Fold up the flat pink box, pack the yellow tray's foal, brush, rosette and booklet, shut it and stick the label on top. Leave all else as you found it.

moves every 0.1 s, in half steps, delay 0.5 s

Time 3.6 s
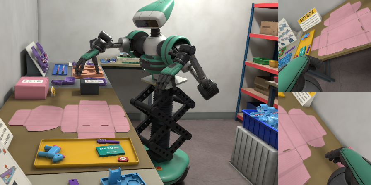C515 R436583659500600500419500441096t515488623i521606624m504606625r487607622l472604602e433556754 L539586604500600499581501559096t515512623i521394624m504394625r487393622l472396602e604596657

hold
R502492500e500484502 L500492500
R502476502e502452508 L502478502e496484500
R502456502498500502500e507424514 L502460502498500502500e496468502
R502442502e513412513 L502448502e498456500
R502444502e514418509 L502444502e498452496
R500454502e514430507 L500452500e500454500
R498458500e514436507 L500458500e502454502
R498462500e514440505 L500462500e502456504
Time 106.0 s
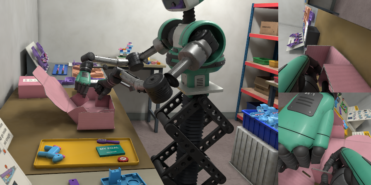C515 R436610622482598496517500401000t517537606i519551608m507545562r490543556l478542551e498570702 L451610627440579490517500401000t518463606i520450608m507455563r490457556l478458551e523569535

R508526504500498500500 L504498502
hold
hold
hold
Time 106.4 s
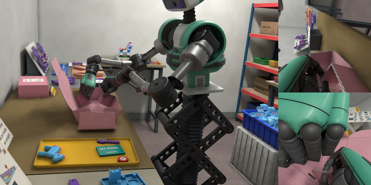C515 R440612623475597496517500401000t517537606i519551608m507546561r490543556l478542551e503573706 L457607627430571488517500401000t518463606i520450608m507455563r490457556l478458551e528573533

hold
hold
L498498498
hold
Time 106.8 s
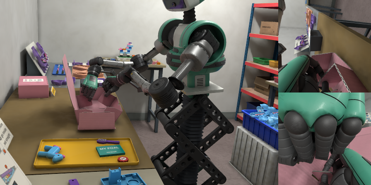C515 R442614623473596495518500402000t517537606i519551608m507546560r490543556l478542551e505574708 L458606628430571488517500401000t518463606i520450608m507455563r490457556l478458551e528573533

hold
L498500500
hold
Lt501487493i502512491
Lt501496498i501504497
Lt500501500i500499500
Lt500502500
Lt500503500i500498500
L498500500t500503500i500498500
Lt500506501i499493500m500500502r500501501l500501501
Rt504517490 Lt499509501i498486500m500501506r500501502l500500503
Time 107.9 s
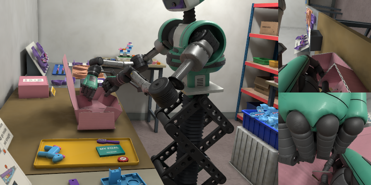C515 R442614623473596495518500402000t517537606i519551608m507546560r490543556l478542551e505574708 L458606627430571488517500401000t519463606i520450608m507455563r490457556l478458551e528573533

Lt498513500i498483499r500502506l501502505
Lt497513502i497482499m500500506r500501504l500501503
Li498488500m500500506r500503504l501502503
Lt499505501r500502503l501501503
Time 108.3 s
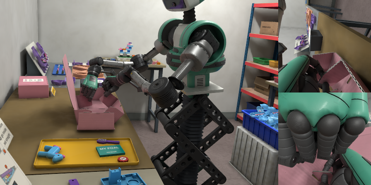C515 R442614623473596495518500402000t517537606i519551608m507546560r490543556l478542551e505574708 L458606627430571488517500401001t519467606i520447608m507455563r490457556l478458551e528573533

Lt499501499r500501503
Ll500500502
Lt500500499r500499501
Lr500499501l500500501
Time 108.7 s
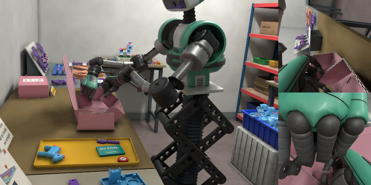C515 R442614623473596495518500402000t517537606i519551608m507546560r490543556l478542551e505574708 L458606627430571488517500401026t516482608i517426607m507456570r490459561l478460556e528573533

Lr500499501
Lr500500501
L498502500
hold
L500496500
L510470498
L520446491502500498500
L522448467514500491500
L519466439525500485500e539462424
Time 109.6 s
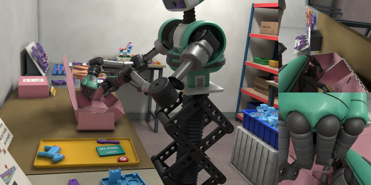C515 R442614623473596495518500402000t517537606i519551608m507546560r490543556l478542551e505574708 L458606627430571488517500401030t516484607i516422608m507456574r490460566l479461560e528573533

L518480423533502478500
R502514502 L518482421535502478500
R504516504500502504500 L516484421535502478500
R510518504498502510500 L518486423533502478500
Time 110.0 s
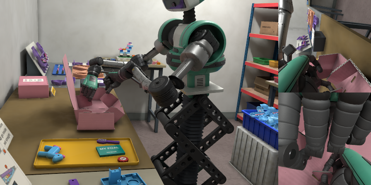C515 R442614623473596495518500402000t517537606i519551608m507546560r490543556l478542551e505574708 L461599626431572490517502401030t516484607i516422608m507456574r490460566l479461560e528571531

R510520506499500512500 L515488431529500481500
R508518504498500510500 L511490437527500483500
R508518504498500510500 L509492440525500485500e547464474
R508520504499500512500 L509492440525500485500e555488483
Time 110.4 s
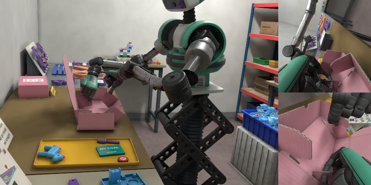C515 R442614623473596495518500402000t517537606i519551608m507546560r490543556l478542551e505574708 L466594612442581508517522404030t516484607i516422608m507456574r490460566l479461560e538562515

R508522504499500512500 L511494441525500483500e556506491
R506520504498500510500 L513500429527502483500
R506522504498500510500 L516514413531502481500
R504518502498500506500 L510514423527502485500
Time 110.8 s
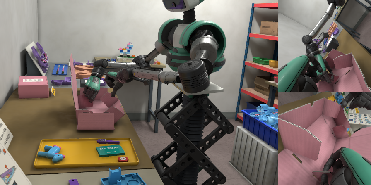C515 R443616623463593494517500401000t517537606i519551608m507546560r490543556l478542551e508575711 L469592598452584526520539410030t516484607i516422608m507456574r490460566l479461560e550549503

R502516502500500502500t505517489i503486489 L504508460
L500502490504500498500
hold
hold
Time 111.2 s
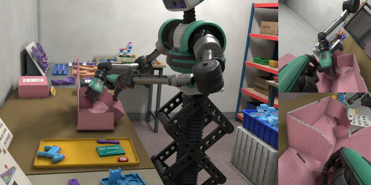C515 R444617624454588492517500401000t517537606i519551608m507546560r490543556l478542551e512576714 L473591584462583542526553419030t516484607i516422608m507456574r490460566l479461560e562548500

L504512500
L508522500
L508526500500502500500
L504524498
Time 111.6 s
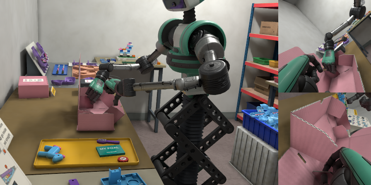C515 R444617623451587492517500401000t518537606i519551608m507546560r490543556l478542551e514576715 L474593576466580550528559424030t516484607i516422608m507456574r490460566l479461560e568548500

L488518497
L470512495
L454516494
L448522494t500504500
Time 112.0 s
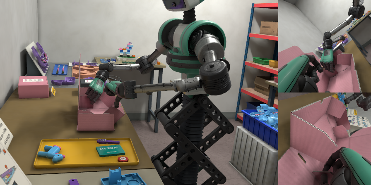C515 R444617623451587492517500401000t518537606i519550608m507546560r490543556l478542551e513576715 L475595576467580550528559424030t516484607i516422608m507456574r490460566l479461560e568549500

L448528494
L454532496t502507501
L472524497
Lt503507501e490506504
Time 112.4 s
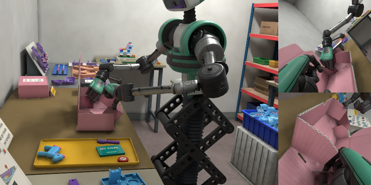C515 R444617624451587492517500401000t518537606i519550608m507546560r490543556l478542551e514576715 L472598575467580550527559424027t516481607i516422608m507456574r490460566l479461560e567552501

L498506500t502506500
hold
Lt502505500
R500514504500502504500
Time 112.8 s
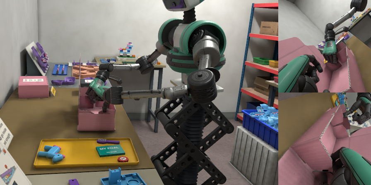C515 R444617623451587492517500401000t518537606i519550608m507546560r490543556l478542551e514576715 L462602574467580550527558424028t515482607i516422608m507456574r490460566l479461560e559558505

R502512504501504516500
R502510504501506526500 L500506502t502503499
R502508502501508530500
R502506502501508532500
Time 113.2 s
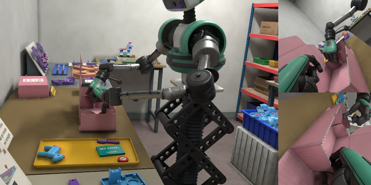C515 R444617623451587492517500401000t518537606i519550608m507546560r490543556l478542551e514576715 L462602574467580550527559424031t515485607i516422608m507456574r490460566l479461560e558558505

R502504500500508534500 Lt501502499
R500502500500510534500
R500502500502510534500 Lt501501499
R500502502501508528500
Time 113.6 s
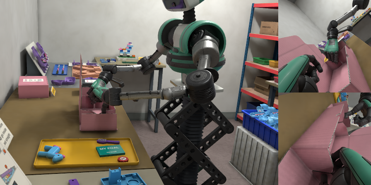C515 R444617624442581493515502401000t518537606i520551608m507545561r490543556l478542551e517577717 L462602574467580550527559424032t516486608i516422608m507456574r490460566l479461560e558558505

R502504502 Lt500501499
hold
R498508502500500504500 Lt500501499
hold
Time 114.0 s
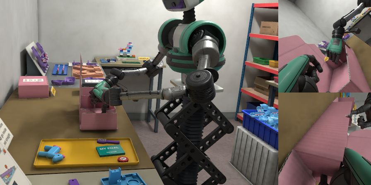C515 R444616624423564498507504400000t519537606i520551608m507545562r490543556l478542551e524582717 L462602574467580550527559424032t517486607i516422608m507456574r490460566l479461560e558558505

hold
L497502518t500501499
L493496530
L495466518500502500500t500501499
L497436488
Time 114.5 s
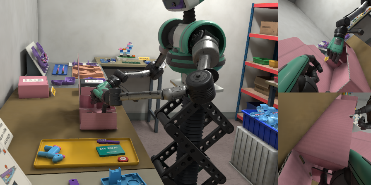C515 R444615624418557499504505400000t519537606i520551608m507545562r490543556l478542551e529584716 L462603574467580550527559424030t517485607i516422608m507456574r490460566l479461560e558559505

L504434452502504502500
L507452426504508504500t500501500e517470483
Rt499516490i503486490 L508466410506510504500t499500500e513474487
L506472406506510504500e510482492
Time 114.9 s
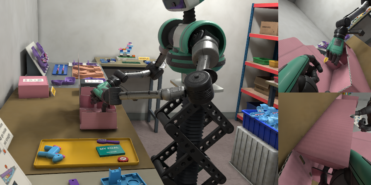C515 R444616624418557499504505400000t519537606i520551608m507545562r490543556l478542551e529584716 L461602578467580550527559424030t516484607i516422608m507456574r490460566l479461560e557559506

L506478406506512504500e504496498
Rt500516490 L508490410504512502500t501500500e498510504
L507522430502508502500t501500500e492524510
Rt500514491i503487491m500501499r499501499l500500499 L504550456502504500500e489536517
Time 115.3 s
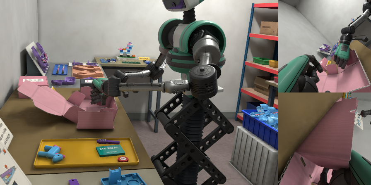C515 R443616624417556499504505400000t521539605i520549606m507545563r490543556l478542551e530585716 L462590567468579553523560424030t516484607i516422608m507456574r490460566l479461560e559553502

Rt499509494i502491494m500501497r499501498l500501498 L501544482e491530514
Rt498504497i501496497 L500518494500502500500
Rt498503498i501497498m500501498 L500504500
Rt498504497i501497497m499500500r500500501l501500501
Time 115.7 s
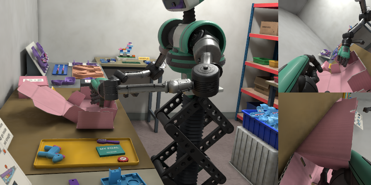C515 R443616624417556499504505400000t520539606i520549607m507545563r490543556l478542551e530585716 L464586547470576558516564425030t516484607i516422608m507456574r490460566l479461560e561552502

Rt499503497m500500501l501499501
Rm500499501
Ri500497498l500499501
Lt501502505i499495507
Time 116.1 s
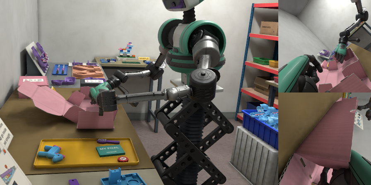C515 R443616624417556500504505400000t519539606i520549607m507546561r490544554l477543549e530585716 L464593543471575559514565425030t516484607i516422608m507456574r490460566l479461560e559557504

Lt501510513i498486515
Rt500503498 Lt499520516i499478515
Ri500498498l501500500 Lt497523510i501480507
Lt499516503
Lt500507499
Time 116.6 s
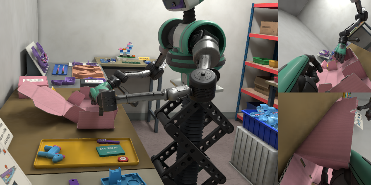C515 R443616624417557499504505400000t518538605i521549606m506545562r490544555l478542550e530585716 L464593544471575559514564425030t516484607i516422608m507456574r490460566l479461560e559557504

Lt500503499
Li500499500
R500506500t500501500i500499500m500500501r500499501 L492494504496500498500t500493501i500504501
R500508500t500492508i498509509m500498503r500498503l501499503 L471480519484502493500t500486501i500509501
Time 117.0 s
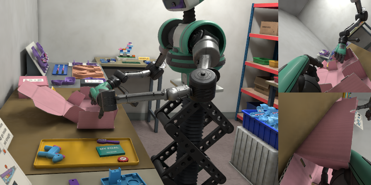C515 R443616624417557499504505400000t518538604i521550606m506545562r490544555l478542551e530584716 L464593544471575559514564425066t515507624i515396624m507456574r490460566l479461560e559557504

R500510502t497473518i497529519m500498509r500498507 L452470536473506489500t500485501i500512501
Rt496466517i495538517m500500508l500499505 L440476543467506488500t499487500i499510499
Rt496474510m500500506r500499503l500499504 L440488543467506488500t499487500i499510500
Rt499482503i498515501m500500504r500500502 L442494541467506488500t500486500i500511500
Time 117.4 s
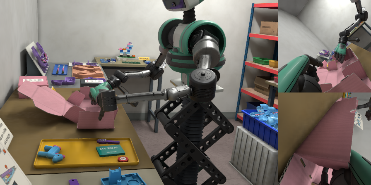C515 R443616624417556499504505400000t518538604i521550606m506545562r490544555l478542550e530584716 L464593544471576559514564425071t515512623i515395624m507456574r490460566l479461560e559557504

Rt501489501r500500502l500500502 L442498541465506488500t500487500i500512500
Ri500502500m500500502r500500502 L440500543465506488500t500490500i500511500
Rt500499500r500500502l500500502 L442504543467506488500t500492500i500512500
Rt500503500i500499500 L444512543467506488500t500502500i500503500
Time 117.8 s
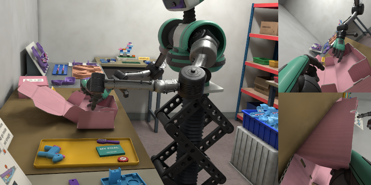C515 R444616624418557499504505400031t516514621i517577625m506543570r490541561l478540554e530584716 L456589549478586547516550415048t515495624i515409626m507456574r490460566l479461560e550555506

Rt500505500r500499501l501500501 L450526536471504489500t501492498i501511498m500500499r500499499l500500499
Rt501505500r500499501l501499501 L467546524482502495500t500498500i500504500m500500501r499500500l501500500
R500508500t501505500i500499500 L486562511492502498500t500497500i500504500e483508523
Rt500505500 L498570502t500499500i500502500r500500501
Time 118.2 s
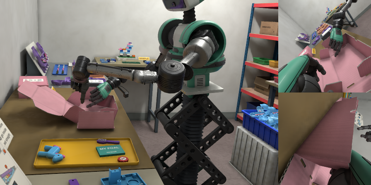C515 R444616624418557500504505400058t515495624i515592626m506543574r490541564l478540558e529584716 L443589558490597523515524404023t515478624i515425626m507456574r490460566l479461560e532553513

L500562500t501487497i502514496m500500498r500499498l500499498
L500536500t500499500i499500500m499500500r500500501l499500500
Li499495501r500500501l500500501
Lm500500501
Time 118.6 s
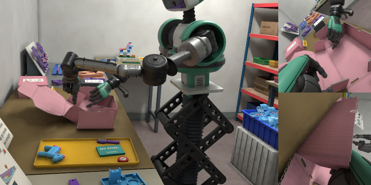C515 R443616624418557500504505400052t515500624i515591626m506543574r490540566l479539559e529584716 L434596564498600506514506401014t515474624i515433625m507456574r490460565l479461559e518550525

L500500500i500497501
hold
L500506500
L500512500
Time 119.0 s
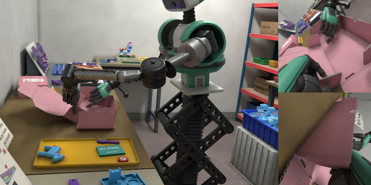C515 R443616624418557500504505400048t515504624i515591626m506543574r490540566l479539560e529585716 L434606564498600506513506401007t515469623i516439624m506456574r490460566l478461559e517553528

L500512500
Rt501500500
hold
hold
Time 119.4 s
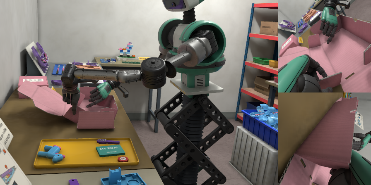C515 R443616624418557500504505400048t515504624i515591626m506543574r490540566l479539560e529585716 L434606564497600506513506401013t515473624i515433626m506456574r490460566l479461560e517553528

Lt501493501i504506500m499501493r500501495l500501496
hold
Lm499502494r500502495l500501496
Li502501500m500503496r500502496
Rt499500500 Lm500502496
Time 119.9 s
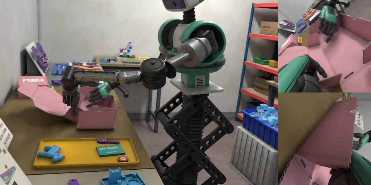C515 R443616624418557500504505400048t516504624i515591626m506543574r490540566l479539560e529585716 L434608564497600506513506401013t515473624i515433626m506456574r490460566l479461560e517554528

Ll501500499
Lt500500499m500500499
hold
hold
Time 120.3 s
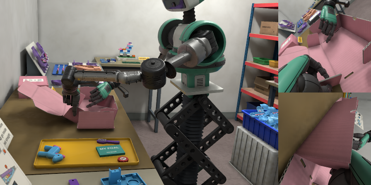C515 R443616624418557500504505400048t516504624i515591626m506543574r490540566l479539560e529585716 L434608564497600506513506401003t516466625i519439626m505458567r490461561l478462555e517554528

Rt500499500
hold
hold
L498504498504502500500
L500506496510504502500
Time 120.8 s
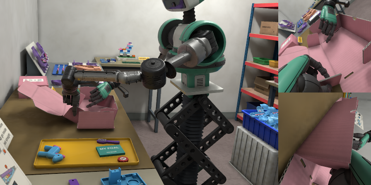C515 R443616624418557500504505400048t515504624i515591626m506543574r490540566l479539560e529585716 L434608564497600506513506401002t516466624i521439626m506460564r490463559l479462554e517554528

L500508494512506503500
Rt501500500 L502508492512506501500
L502508496
Rt501501500 L500506500502502500500m500501502
Lm499501503
Lm499501505
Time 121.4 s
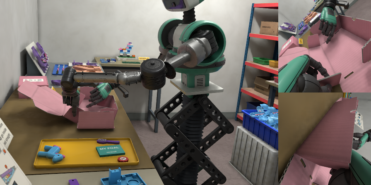C515 R443616624418557500504505400049t515503624i515591626m506543574r490540566l479539560e529585716 L434609564497599511511511401002t516466624i521439626m506460563r490463559l479462554e517554529

Lt500493500i500506500m500500505
Lt502480495i500513496m501499505
Lt502478493i500513496m501498503
Lt502479492m501498501
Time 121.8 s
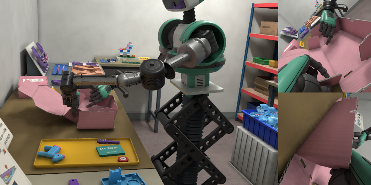C515 R444616624418557500504505400049t515503624i515591626m506543574r490540566l479539560e529585716 L434610563496599515509515402002t516466624i521439626m505460563r490463559l479462554e516555530

Rt499500500 Li499511495m501499499
Li499512494m501501498
Rt500500499 Lm500503497
Rt501500500 Lm499504497
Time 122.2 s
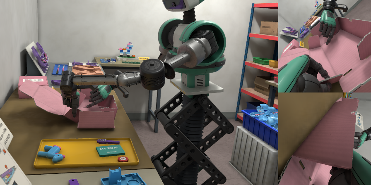C515 R444616624418557499504505400048t515504624i515591626m506543574r490540566l479539560e529585716 L434610563496599515509515401000t517460624i521447624m505460566r490463559l479462554e516555530

hold
Lm499498503
Rt501500500
Lm500496503
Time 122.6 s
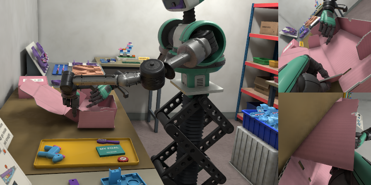C515 R444616624418557499504505400048t515504624i515591626m506543574r490540566l479539560e530585716 L434610563496599514509515401000t517459624i521447624m506459564r490463559l479462554e516555530

Rt501500500 Lm500497504
hold
L504500502496498506500m501501504
L508500506491496514500
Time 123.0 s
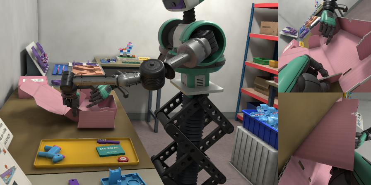C515 R444616624418557499504505400049t515503624i515591626m506543574r490540566l479539560e530585716 L434610563496599515509515402000t517458624i522446624m505460563r490463559l479462554e516555530

L514500507485494521500
Rt501501501 L520502509483492527500m500503498
L523504511485490531500m499504497
L523504511486490533500m499504497e560498451
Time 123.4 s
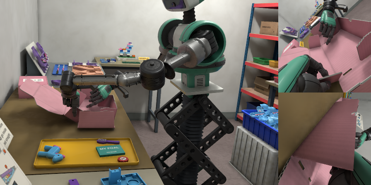C515 R444616624418557499504505400049t516503624i515591626m506543574r490540566l479539560e530585716 L434610563496599515509515402000t517458624i522446624m505457564r490463559l479462554e516555530

L523506511486490533500m499502498
L521508511487490531500m499500500
L516506509493492520500m500497502
hold
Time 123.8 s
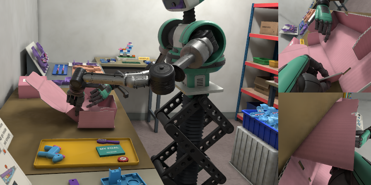C515 R444616624418557499504505400049t517503625i515591626m506543574r490540566l479539560e530585716 L437609564479598503512506401000t517458624i522446624m506460564r490463559l479462554e525557521

L502504502500500502500
Rt501500499 L500504500
hold
Rt500499499 L504506502496496506500
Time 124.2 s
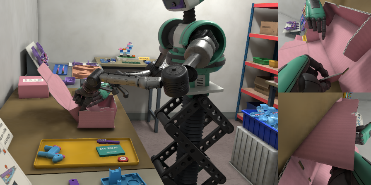C515 R444616624417556499504505400048t517504625i515591626m506543574r490540566l479539560e530585716 L440609566458590492519500402000t516458624i522446624m504462562r490463559l479462554e536556512

L510510508491492518500
L516514509489490529500m501500502
L522516509490490535500m501500503
L522518509492492536500m502500505
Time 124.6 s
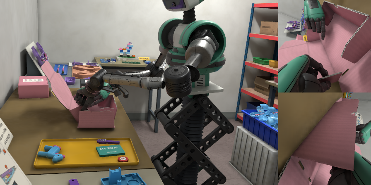C515 R444616624418557499504505400048t517504624i515591626m506543574r490540566l479539560e530585716 L440609566456590491520500402000t517458624i522446624m505460562r490463559l479462554e538556511

Rt500501501 L520518509492492536500m501500506
L518520509492492538500m501500506
L516520507494494538500m499500506
L514520505494496534500
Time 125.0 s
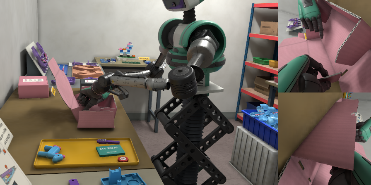C515 R444616624418557499504505400049t517503624i515591626m506543574r490540566l479539560e530585716 L442609567447583484525497403000t517458624i522446624m505460562r490463559l479462554e543556509

Rt500501500 L510516502495498530500
L506514500497498522500
hold
L502510498
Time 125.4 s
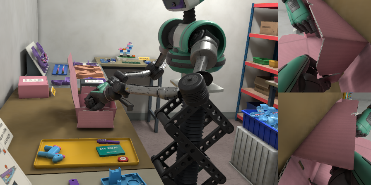C515 R444616624418557499504505400049t517503625i515591626m506543574r490540566l479539560e530585716 L446612568426562475531499405000t517458624i522446624m507460564r490463559l479462554e553562509

hold
hold
R498510500t500499500 L500510498498500498500
R496514500 L500508498500500494500
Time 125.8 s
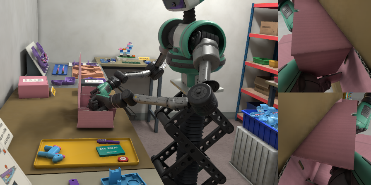C515 R444616624417557499504505400048t517504625i515591626m506543574r490540566l479539560e530585716 L447613569416548473532503405000t518458624i522446624m505460565r490463559l479462554e563572513

R494518500t499499500
R490522500
R490524502 L500508500498500504500
R490524504 L500508500498500506500
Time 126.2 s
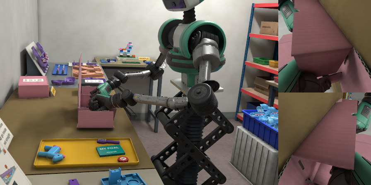C515 R444616624417556499504505400048t517504625i515591626m506543574r490540566l479539560e530585716 L447613569417548473533503406000t517458624i522446624m505460565r490463559l479462554e563572513

R490520502 L498508498498500510500
L498510498499500512500
L496510498497500514500
R496514502 L496510498497498514500
